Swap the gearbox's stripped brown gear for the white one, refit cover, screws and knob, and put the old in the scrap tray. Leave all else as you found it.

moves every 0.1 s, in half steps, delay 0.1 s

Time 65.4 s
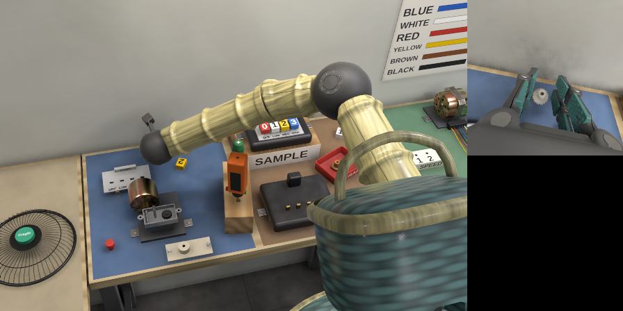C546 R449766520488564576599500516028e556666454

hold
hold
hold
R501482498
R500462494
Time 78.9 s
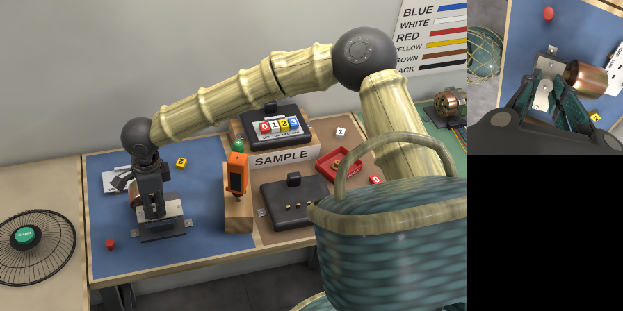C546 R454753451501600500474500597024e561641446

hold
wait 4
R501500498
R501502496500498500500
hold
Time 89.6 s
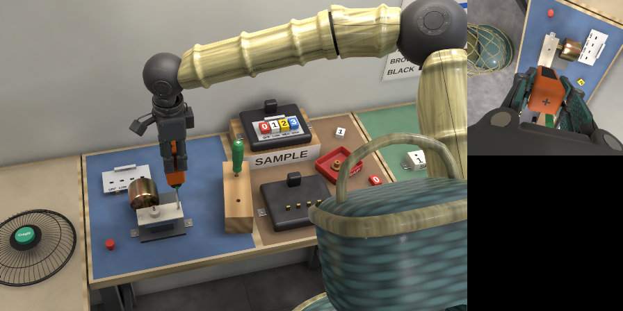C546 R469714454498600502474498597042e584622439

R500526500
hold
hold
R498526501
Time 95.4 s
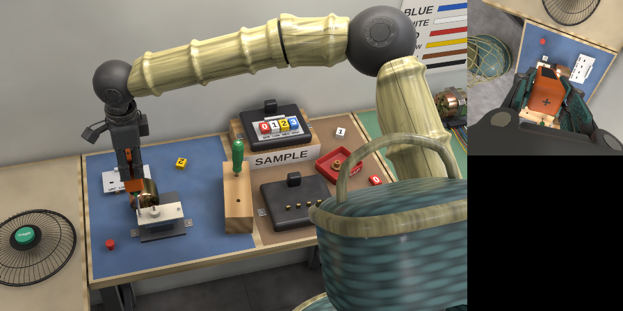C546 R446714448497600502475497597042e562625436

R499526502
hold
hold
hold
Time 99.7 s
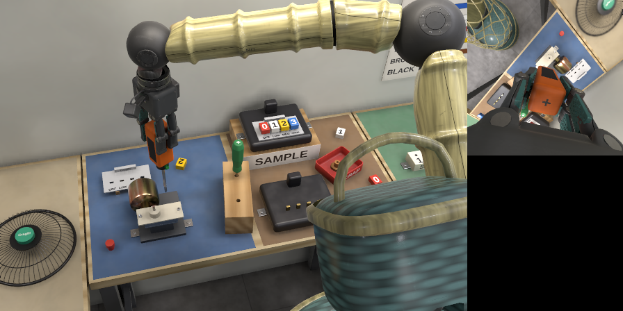C546 R466695453497600501429497570042e587623441

R559496513498464499500
R559502513498462499500
R561508514500464500500e561516514
R561510512500464500500e561516512
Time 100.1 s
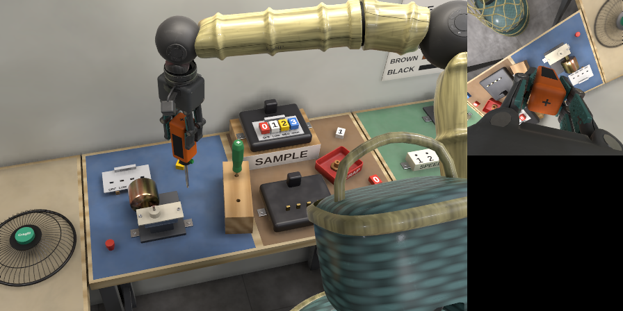C546 R479696456497600500412497548042e600627444

R561508512500464500500
R561510512501464498500
R561510514499464498500
R561508514498464499500
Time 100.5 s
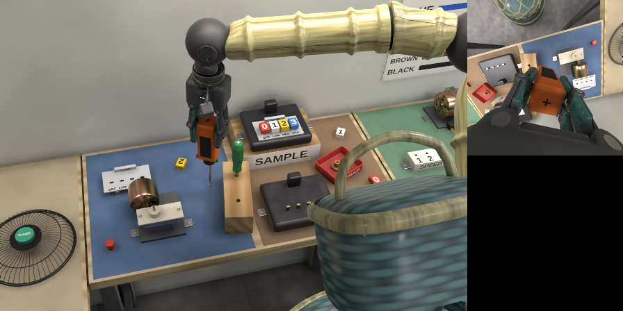C546 R492698459497600499403497522042e613632446

R561510512500464500500
R557518511500466500500
R547526510500472500500
R528532505498482499500
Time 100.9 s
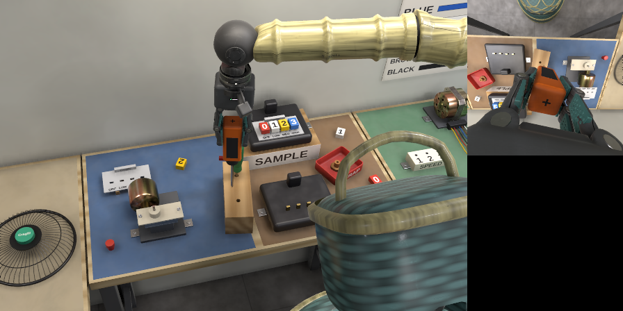C546 R504703461497600499400497498042e625639448

R510532503501492498500
R502518501
R499504498500500500500
hold
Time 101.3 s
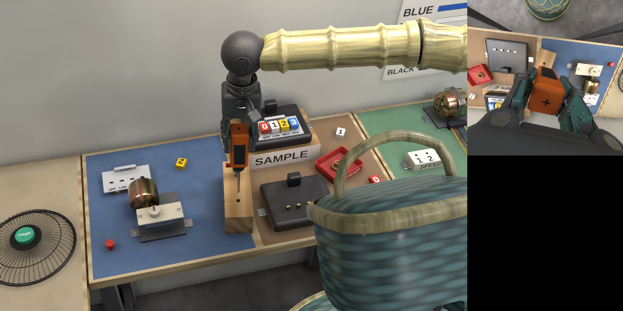C546 R505707462498600498400498494042e626641449

hold
R500498500
hold
hold
R501510498
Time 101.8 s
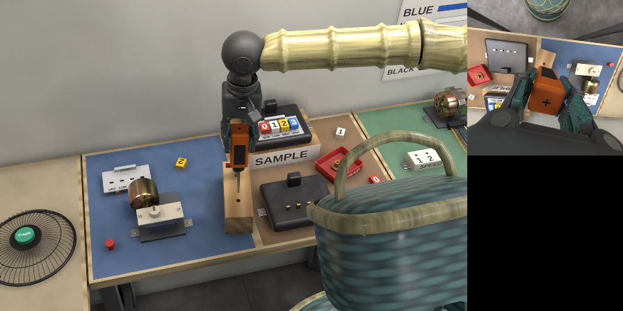C546 R506707462497600498400497494042e626641449

R501524498
R501528498
R498524499
R498520499
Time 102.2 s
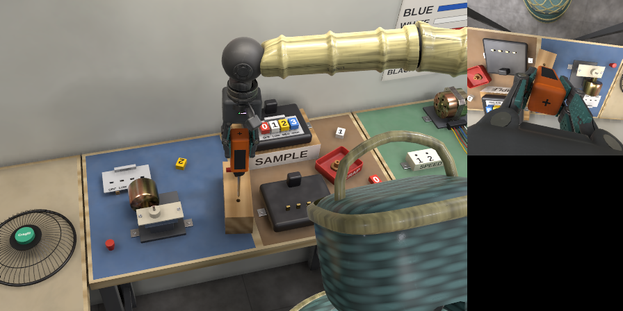C546 R506712462498600498400497494042e626643450

R499522498
R501534498
R500548500
R500552500
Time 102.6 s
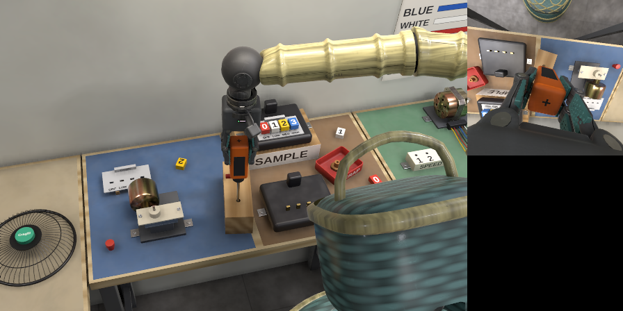C546 R506719461497600498400497494042e626646451

R500550500
R500538500
R500524500
R500510500
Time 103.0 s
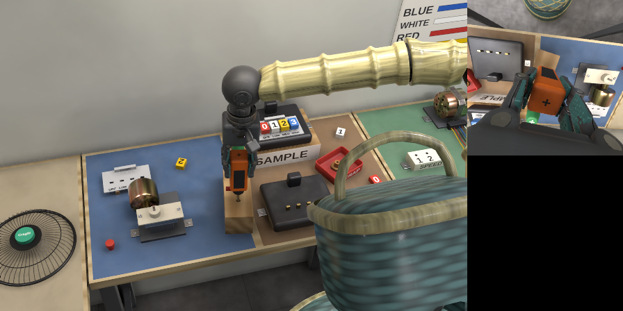C546 R506729461497600498400497494042e625650453

hold
hold
R500502500502502501520
hold
hold
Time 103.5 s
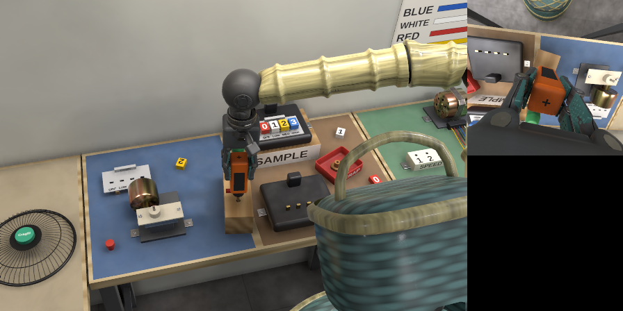C546 R506730461497600498400497495048e625650453

hold
R498490499
R498472499
R498446499
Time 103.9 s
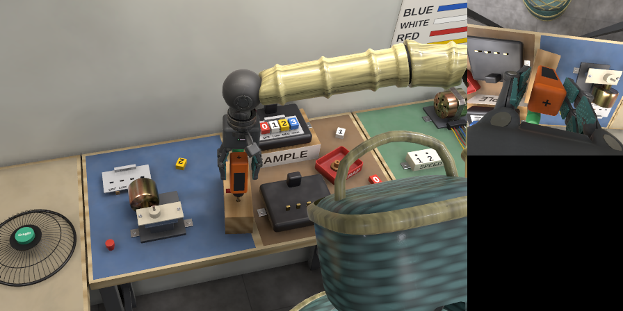C546 R506729462497600498400497495062e625649453

R497420497498502501500
R489408495497512505500
R478412490493524511500
R465428485490530514497
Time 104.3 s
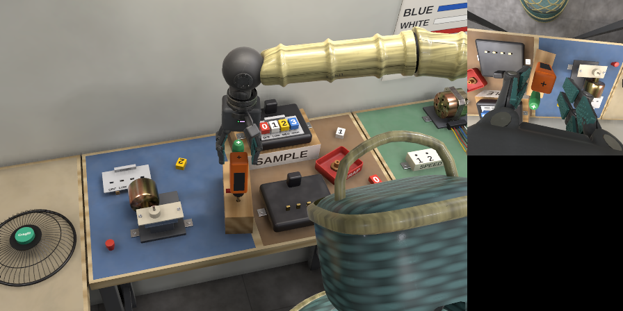C546 R504712461494600497400494501062e627642449

R455446482490532516500
R444466477490532516500
R433482472490532516500
R427494471492532516500
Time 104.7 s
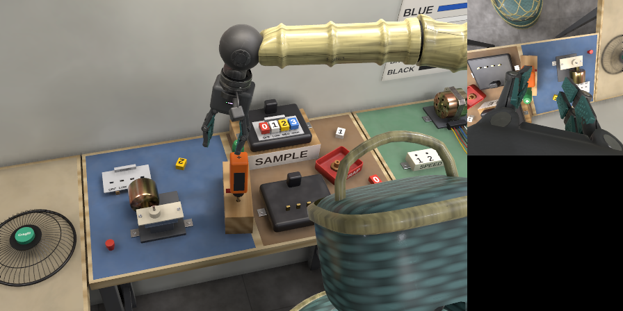C546 R494701456481598492405484525059e623639449

R425498470491532518500
R426498468491532518500
R428500469489532518497
R427502471489534518500
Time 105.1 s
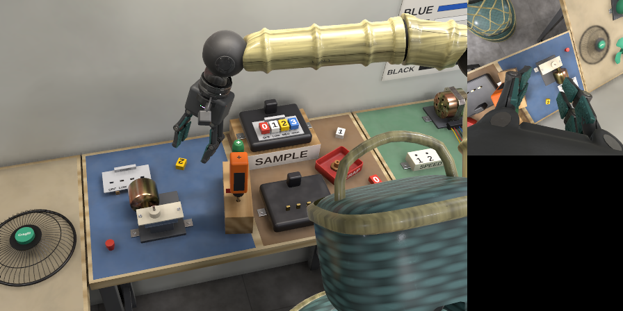C546 R478701450468594492416476548059e615638449

R427502471492534516500
R429504471492532516500
R433506470491532518500
R437512473491532518497
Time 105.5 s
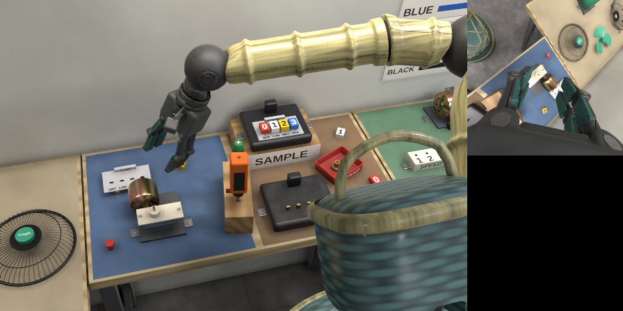C546 R463701444455589494434471569056e607634448

R440518476491532518500e461470484
R444524477491532518500
R448526478492532516500
R454532480492532516500
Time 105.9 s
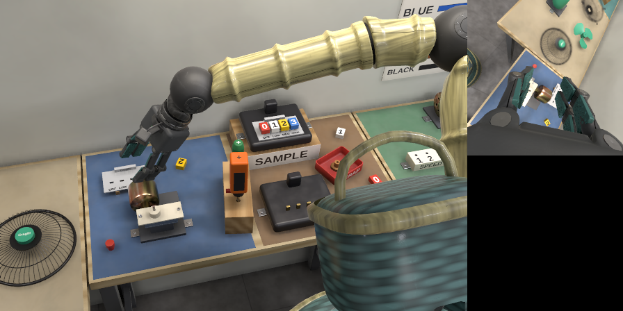C546 R450705439444583500456470585053e598627444

R457538483491534518500
R464540487492532516497
R472536489495526513500
R479534493495522511500e438446445
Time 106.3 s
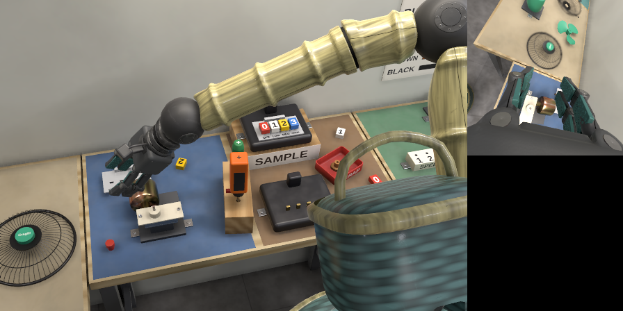C546 R441713435436576509481472594050e585615434

R484536492493522511500e455480474
R486542492493522511500e475526516
R485542496495522511500e491562549
R486550496493526513500e499596574
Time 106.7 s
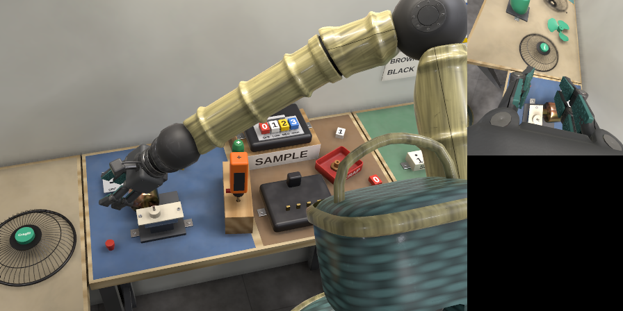C546 R437721434432572516498476597050e578618435

R486560496492530516497e498622586
R486570496491532518500
R488576497491534518496
R490576497491534518500
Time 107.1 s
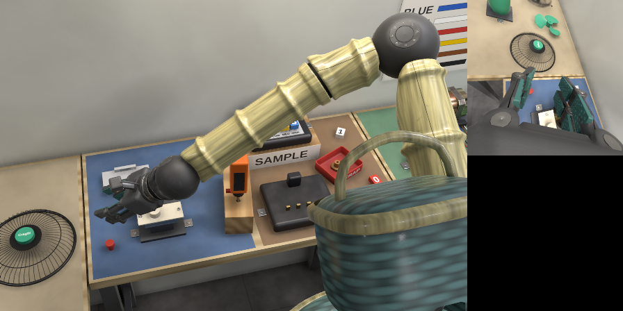C546 R435735433429565527522483596046e576645452

R493576496491532518500
R493576496492532516500
R495574497492530514500
R495560497493524513500
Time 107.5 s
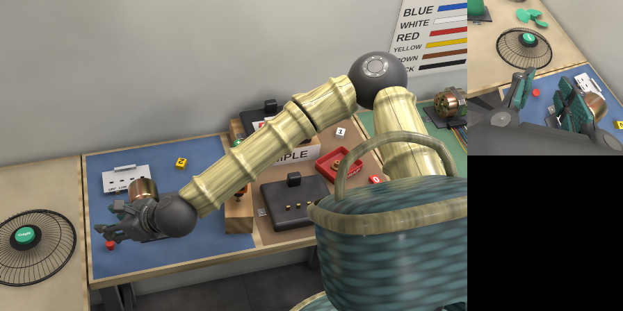C546 R433751433430559540546494589045e571671459

R497542497496518509500
R498524499498510506500
R498510499499504502500
hold
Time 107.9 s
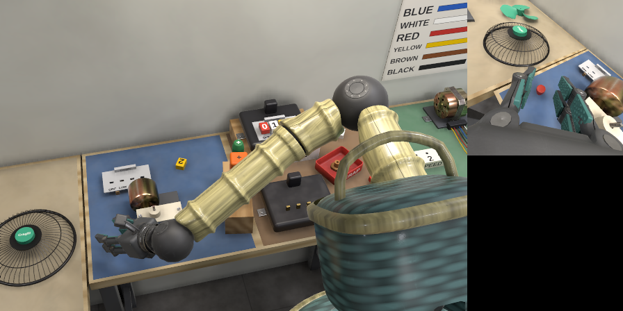C546 R432759432431556546556500583045e568680461

hold
hold
R493514504
R483528510
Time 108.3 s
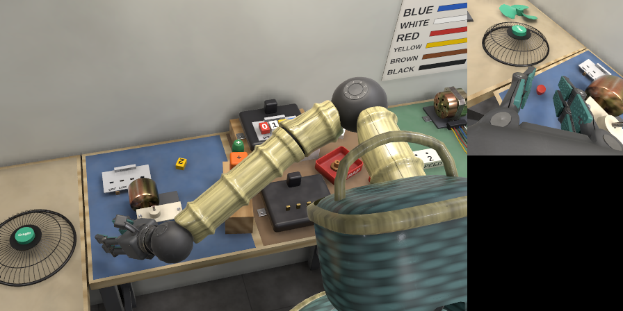C546 R432760433431556546556500583045e568681461

R478536513
R478534513
R482528512
R487522509
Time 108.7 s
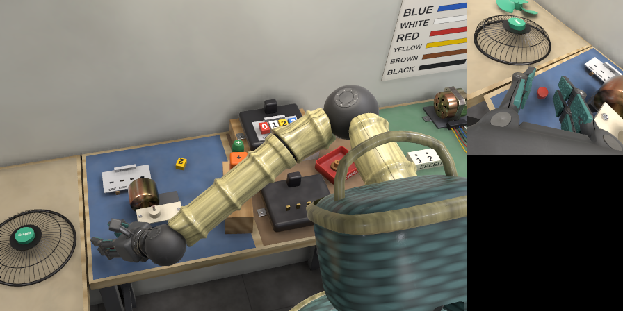C546 R427767436431556546556500583045e564686460

R493512502
R498504499
hold
R500500500500500500460
R500498500500500500460
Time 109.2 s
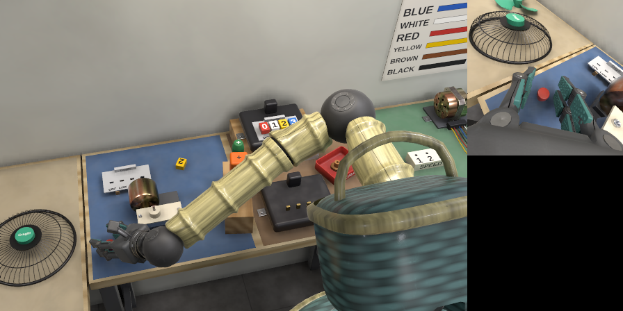C546 R426769436431556546556500583045e563688460

R500498500500500500460
R500500500500500500475
hold
hold
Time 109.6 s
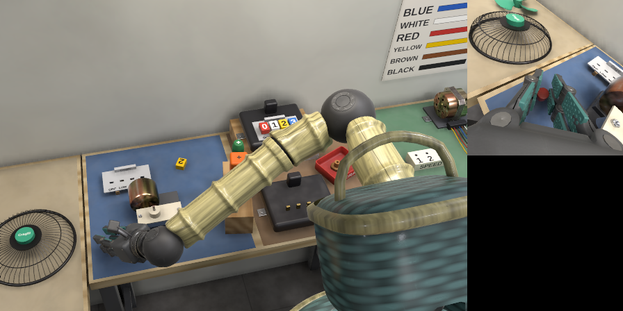C546 R426769436431556546556500583020e563688460

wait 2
R500482500
R502460501500498500500
R511434505500494500500
R524418512500490500500
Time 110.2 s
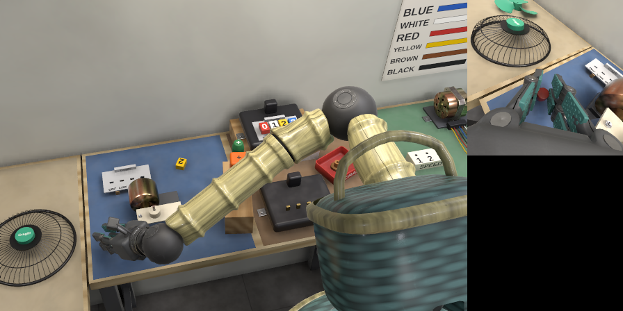C546 R427763436431556545555500584020e566682460

R536406520500486500500e568414499
R543408524500484500500
R554418531498482499500
R567432536498482499500
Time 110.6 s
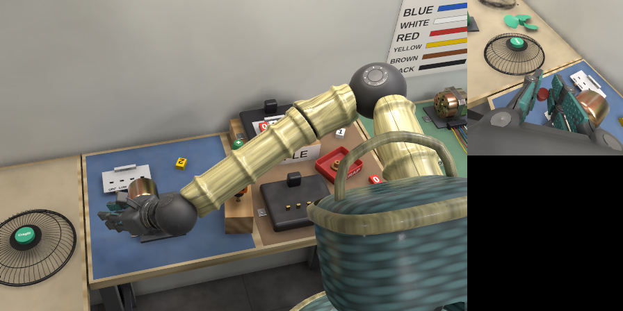C546 R435744440426556538546500589020e583664460

R576446540500482500500
R572456540500484500500
R556468531500488500500
R536480520501492498500
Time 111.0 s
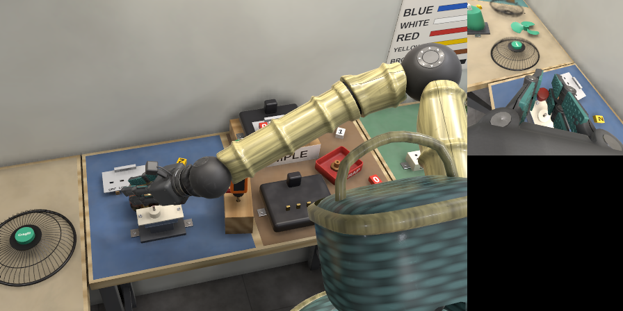C546 R450732449422556529535500594020e605655458

R516490510
hold
R500500500500500500500
R500500500
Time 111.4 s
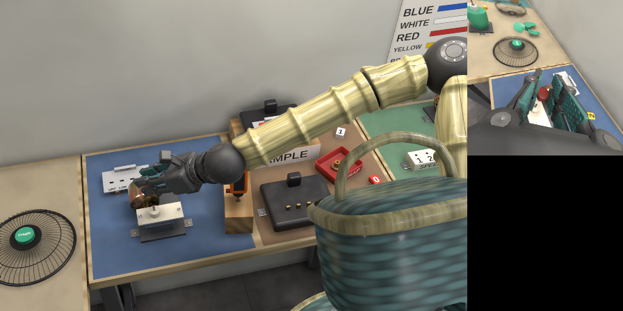C546 R453731450422556527532500595020e607652457

hold
hold
hold
R500518500
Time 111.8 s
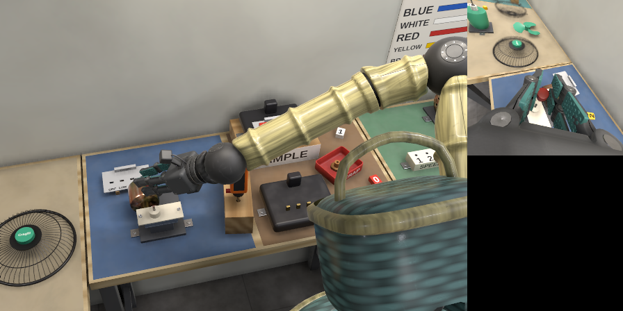C546 R453731451422556527532500595020e608652457

R500536500
R500550500
R500552500
R501542498
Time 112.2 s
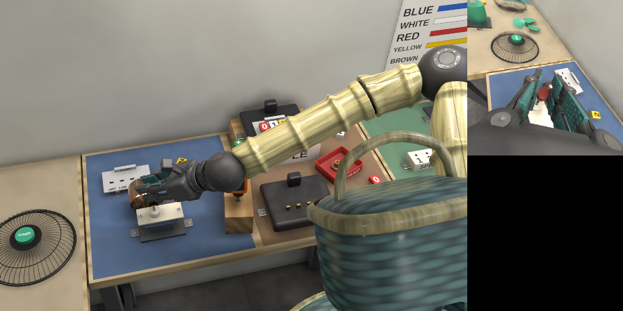C546 R453740451422556527532500595020e607661460

R501526498
R498516499
R498512499
R500512500
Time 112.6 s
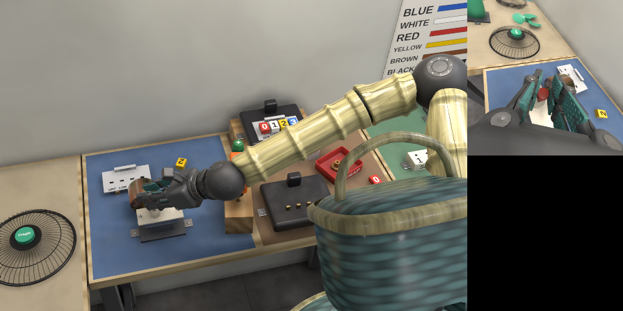C546 R453745451422556527532500595020e606666461

R500514500
R500516500
R498518499
R498520499
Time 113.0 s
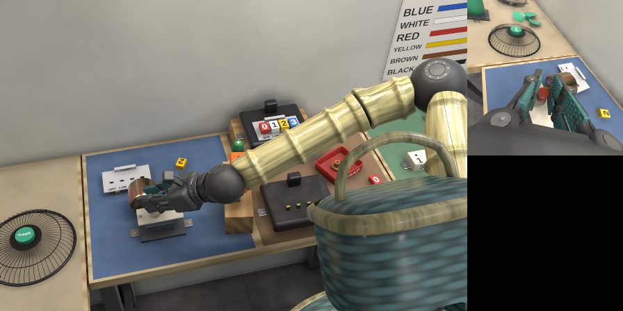C546 R453747451421556527532500595020e606669462

R498524499
R498524501
hold
hold
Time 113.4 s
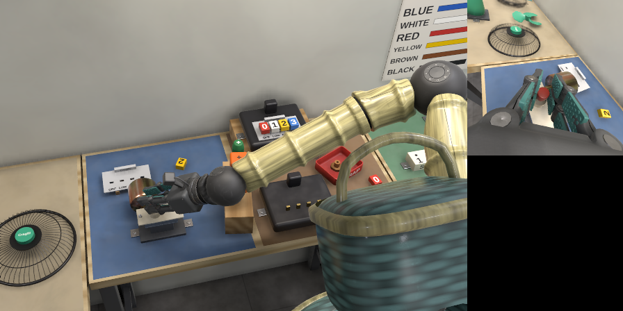C546 R453748451421555527532499595020e606670462

hold
R498514501
R498508499
R498502499
R500498500
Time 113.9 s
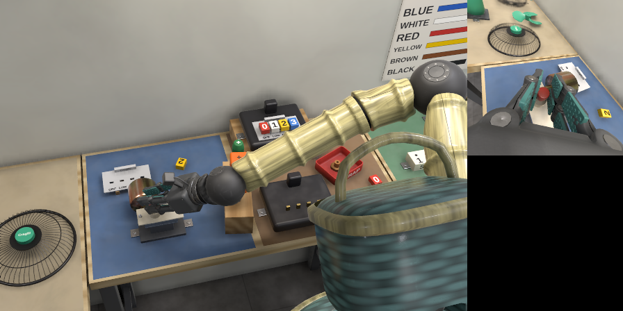C546 R453748451422556527532500595020e606669462

R500496500
hold
hold
R500500500
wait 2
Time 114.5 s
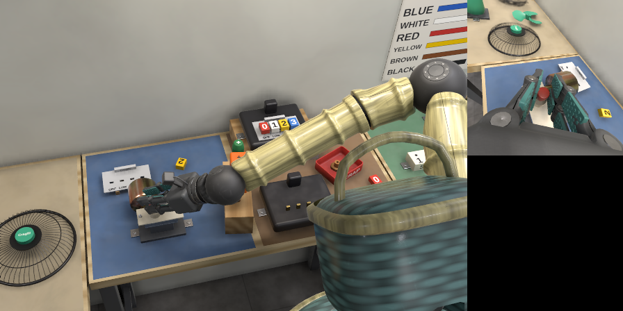C546 R453748451422556527532500595020e606669462

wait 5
R500500500500500500530
hold
hold
hold
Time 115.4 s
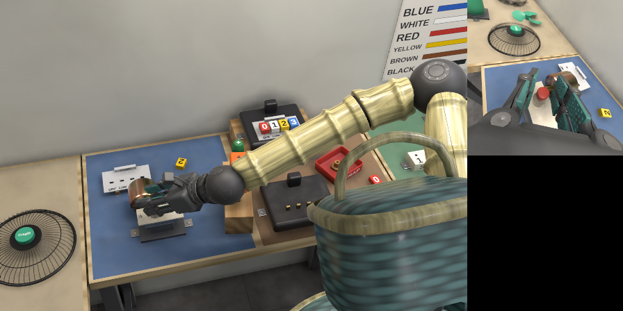C546 R453748451422556527532500595050e606669462

hold
hold
R501496498
R510482494
R523466491
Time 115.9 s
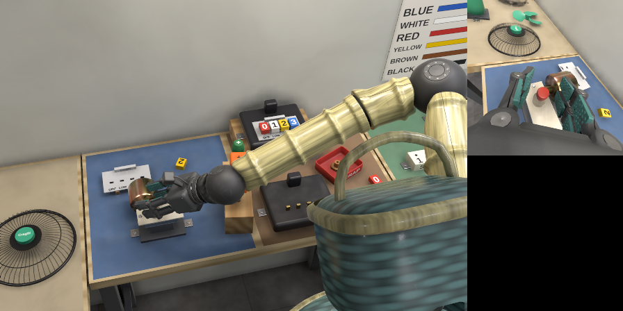C546 R454746450422556527532500595050e607668462

R536448489
R545434485
R555426481
R561424479
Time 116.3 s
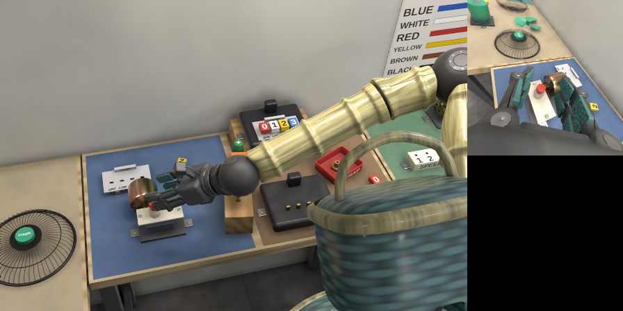C546 R464733447422556527532500595050e618656457

R561426479
R555432479
R539448483
R525466490
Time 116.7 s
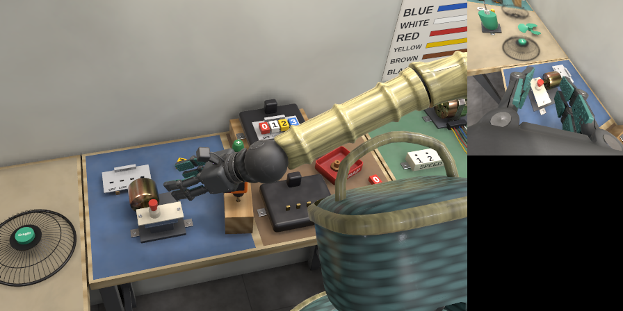C546 R476719443422556527532500595050e631644449

R511486497
hold
hold
hold
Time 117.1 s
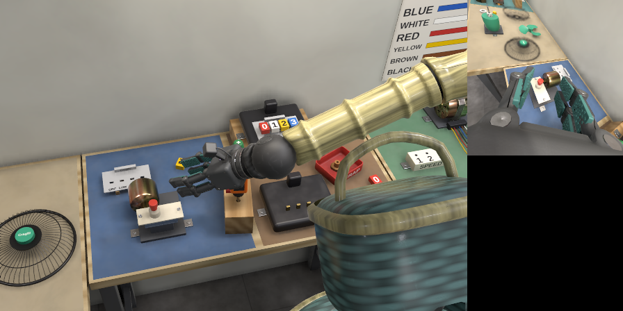C546 R477717442422556527532500595050e633642447

hold
hold
hold
hold
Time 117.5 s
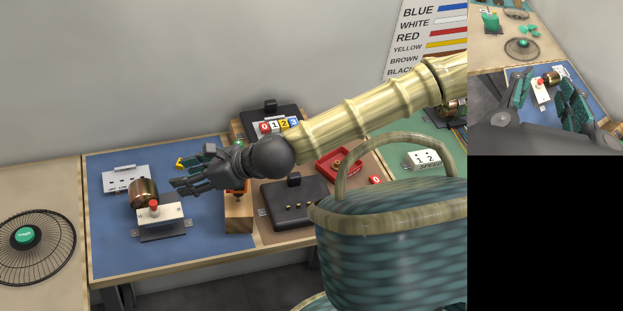C546 R477717442422556527532500595050e633642447

hold
hold
hold
hold
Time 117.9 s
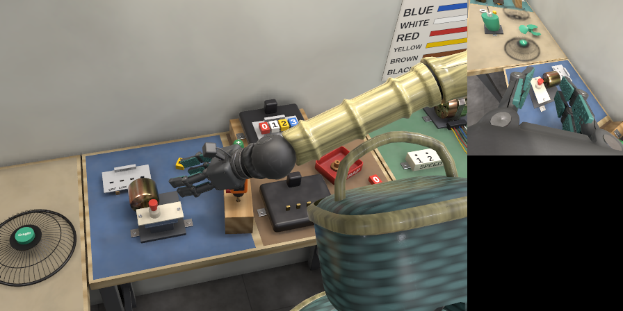C546 R477717442422556527532500595050e632642447

done
